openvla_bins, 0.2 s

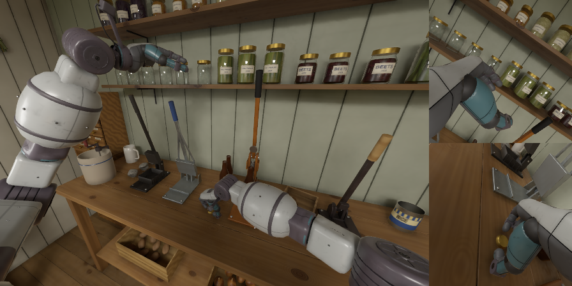R -20 355 773, 10 89 44, -68 -27 68, 28, tips 24 24 133, 25 92 135, 8 54 93. L -114 -271 517, 92 15 38, 22 60 -77, 74, tips 21 -11 153, 30 -105 155, 5 -105 154. Camera 614, 0 -93 -36

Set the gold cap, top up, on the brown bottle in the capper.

128 129 128 128 128 128 61 128 128 128 128 128 128 128 128 128 128 128 128 128 128 128 159 128 128 128 128 128 128 128 128 128
